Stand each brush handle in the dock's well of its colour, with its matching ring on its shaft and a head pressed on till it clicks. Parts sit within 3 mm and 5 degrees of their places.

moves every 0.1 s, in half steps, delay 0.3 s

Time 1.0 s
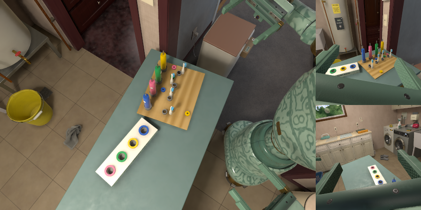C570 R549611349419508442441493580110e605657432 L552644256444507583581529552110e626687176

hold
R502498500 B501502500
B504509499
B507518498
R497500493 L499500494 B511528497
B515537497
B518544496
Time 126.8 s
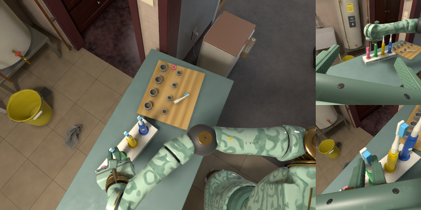C570 R454686281474558577594496535027e526652281 L501644171450507586584529546110e570687087

R506490489
R512484478
R531482473500498500500e501476508
R549486477e509452528
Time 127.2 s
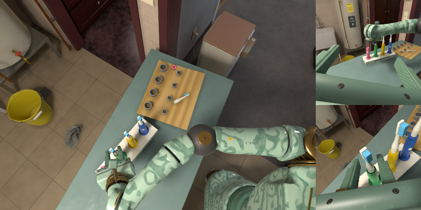C570 R454686281474558577594497535034e526651281 L501643171450507586584529546110e570687087

R568506504500496502500e514440557
R581528535500494500500e522446581
R584542562500494498500e529470599
R578544573498494498500
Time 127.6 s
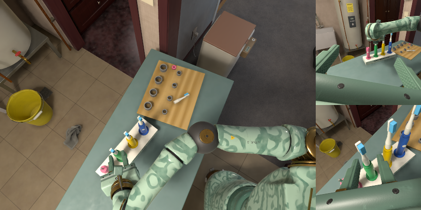C570 R459683276472558577593497536034e527646283 L501644171450507586584529546110e570687087

R569542578498494500500
R564540581500492500500
R561536587500492500500
R559534590500492498506
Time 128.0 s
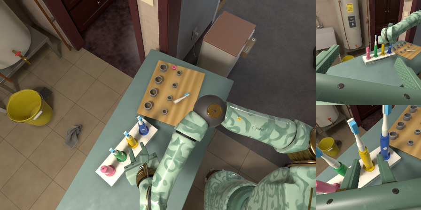C570 R475690286468558575591498541034e532639302 L501644171450507586584529546110e570687087

R554530593500490500500
R550528595500490500500
R547524596500490500500
R543522597500490500500
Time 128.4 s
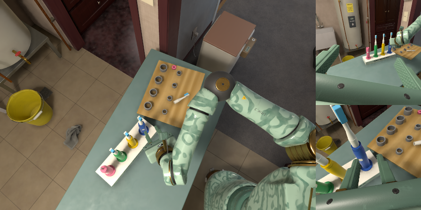C570 R488697303463558573589498546039e543643322 L501644171450507586584529546110e570687087

R538520601500490500500
R536518602500488500500
R534516602502488500500
R534516602502490500500
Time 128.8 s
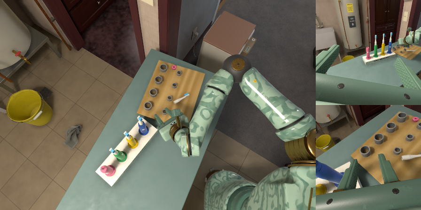C570 R498703323457558569585499553040e562650341 L501644171450507586584529546110e570687087

R530516603500490500500
R527516605500490502500
R528518603500490502500
R526522602500490500500
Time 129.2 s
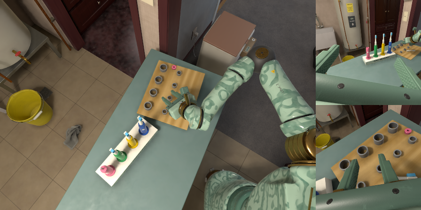C570 R505706344452557566580498560040e585654351 L501644171450507586584529546110e570687087

R524526602500492500500
R522530600500492500500
R520532591500494502500
R514534578500496502500
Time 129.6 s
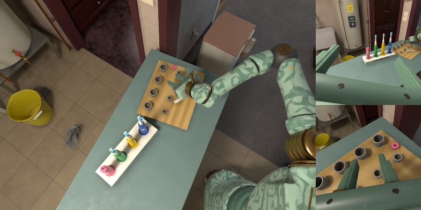C570 R510710365447557562576499565040e604656353 L501644171450507586584529546110e570687087

R507532552500498500500
R501526529
R498514510
hold
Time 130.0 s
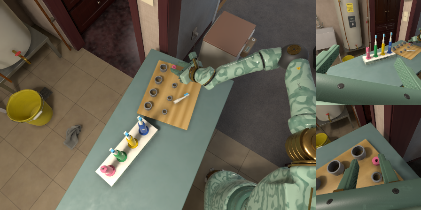C570 R515717385444557560573500569040e612657353 L501643171450507586584529546110e570687087

hold
hold
hold
hold
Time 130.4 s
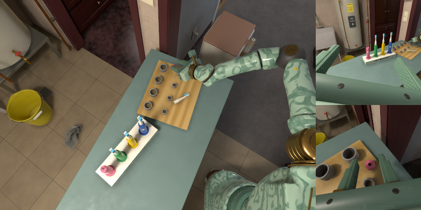C570 R515720388444557560572499569040e610657353 L501644171450507586584529546110e570687087

R498498500
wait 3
R498510502500500502500
R495520503
R495528507500500502500
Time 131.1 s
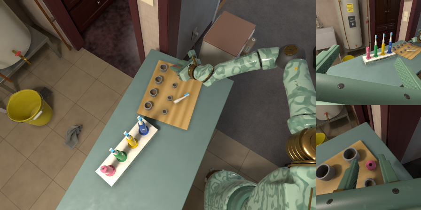C570 R514720388444557560572499569040e610657353 L501644171450507586584529546110e570687087

R495526507
R495520505500500502500
R497510504
hold
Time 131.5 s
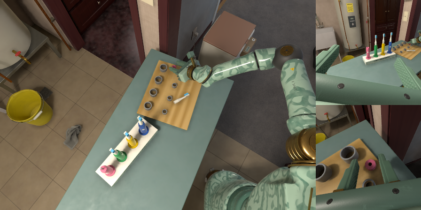C570 R513725389443556560572500569040e608657353 L501644171450507586584529546110e570687087

hold
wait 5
R502500500500500500461
hold
hold
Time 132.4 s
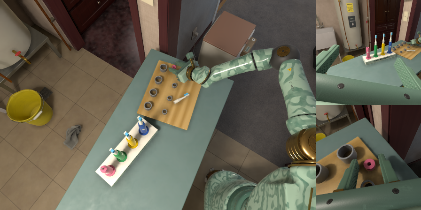C570 R513727390443556560572501569040e605658353 L501644171450507586584529546110e570687087

hold
R500490500
R500476498
R494454491500498500500
R486432477500496500500
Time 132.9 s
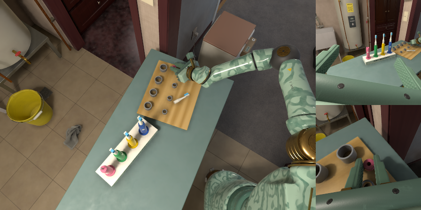C570 R513727390443556560572501569021e606658353 L501644171450507586584529546110e570687087

R473416460500494500500
R465414447500494500500
R457418435500494500500
R454424429500492500500
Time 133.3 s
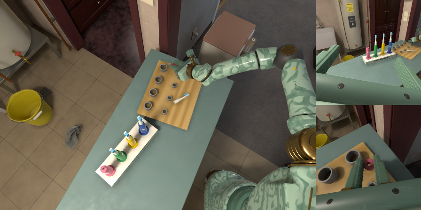C570 R511718388442556559571501570021e609657353 L501644171450507586584529546110e570687087

R453428426500490500500
R451430424500490500500
R451432424500490500500e451482499
R450436420500490500500e447478498
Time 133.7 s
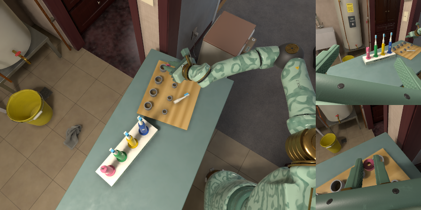C570 R503701375439556556568501573021e607655353 L501644171450507586584529546110e570687087

R450438420500488502500e442474493
R450442418500488500500
R449442415500488500500
R449446413500488500500
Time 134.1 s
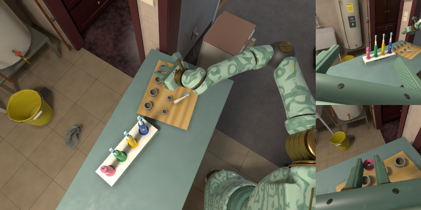C570 R493687359435556551562501578021e597652353 L501643171450507586584529546110e570687087

R449450411500488500500
R450452409500488502500
R448456407500486502500e432464469
R448460407500486500500
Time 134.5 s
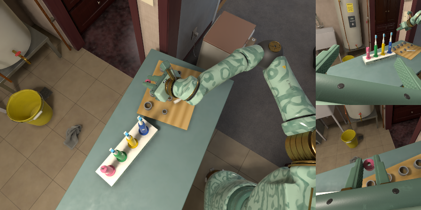C570 R482676342431556545555501583021e584647350 L501644171450507586584529546110e570687087

R448464407500488500500
R449470403500488500500
R449478401500488500500
R449484399500488500500
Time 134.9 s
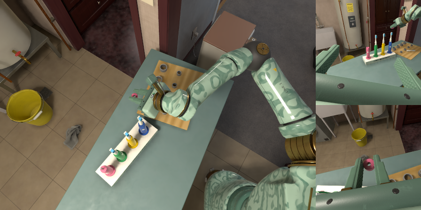C570 R471667323427556539548501588021e569640344 L501644171450507586584529546110e570687087

R449492399500488502500
R449500399500488502500
R449512399500490502500
R453524402500490500500e444502429
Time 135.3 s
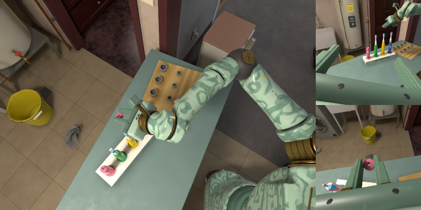C570 R460662303424557533540500592021e555635333 L501644171450507586584529546110e570687087

R456540407500490500500e450512432
R461554415500492502500e455520435
R468570431500494502500e463534446
R478574451498494500500
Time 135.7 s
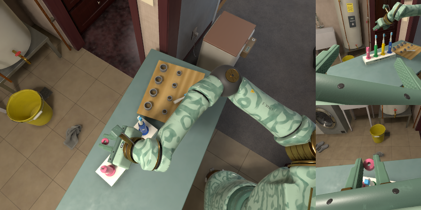C570 R449664282422556527534500594021e542635319 L501644171450507586584529546110e570687087

R489568472
R496550489
R500530498
hold
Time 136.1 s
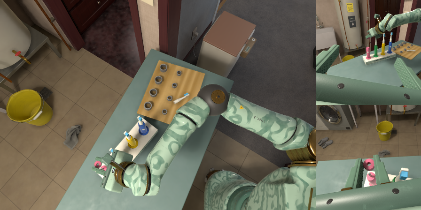C570 R442677267421557524529501596021e534641307 L501644171450507586584529546110e570687087

hold
hold
hold
R500500500502500502500
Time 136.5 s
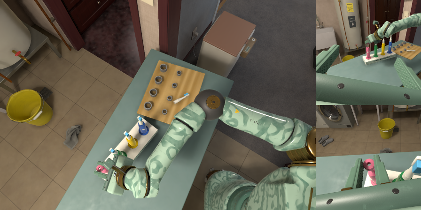C570 R441685266421557523528501596021e533645306 L501644171450507586584529546110e570687087

R500504500
R502510500502500502500
R502512500
R500512502
R500510500
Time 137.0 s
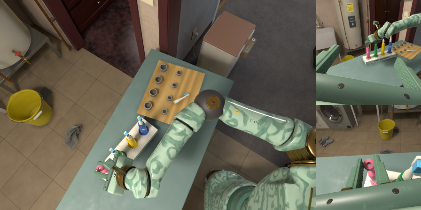C570 R441685266420556523528501596021e533645306 L501644171450507586584529546110e570687087

R502510500
R502510500
R502510500
R500510500
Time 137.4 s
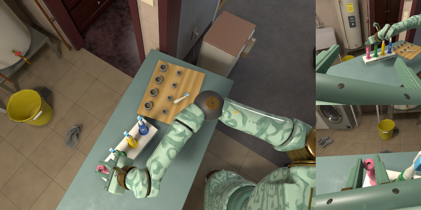C570 R441688266420555523528500596021e533647306 L501644171450507586584529546110e570687087

R500512500
R500512500
R502512500
R502510500
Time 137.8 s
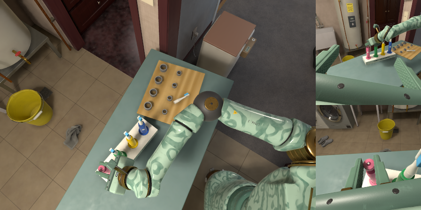C570 R441690266420555523528500596021e533648306 L501644171450507586584529546110e570687087

R502510500
R500510500
R500508500500500500518
hold
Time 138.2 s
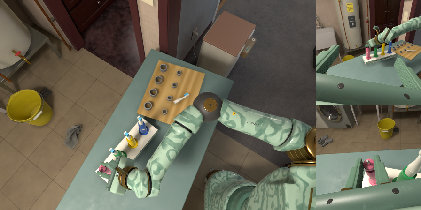C570 R441693266420555523528501596021e532649306 L501644171450507586584529546110e570687087

hold
hold
hold
hold
